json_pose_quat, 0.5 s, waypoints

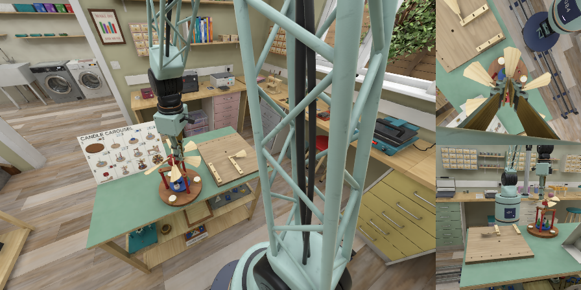R 576 131 274, 3 3 -100, -80 60 0, 5. Base. Camera 57 174 758, 69 -32 -65, -42 -91 0
{"arm": {"position": [0.576, 0.131, 0.274], "rotation": [0.020, -0.445, 0.895, 0.009], "gripper": 0.005}, "base": [0.000, 0.000, 0.000]}

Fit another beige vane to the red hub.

{"arm": {"position": [0.575, 0.131, 0.274], "rotation": [0.019, -0.446, 0.895, 0.009], "gripper": 0.021}}
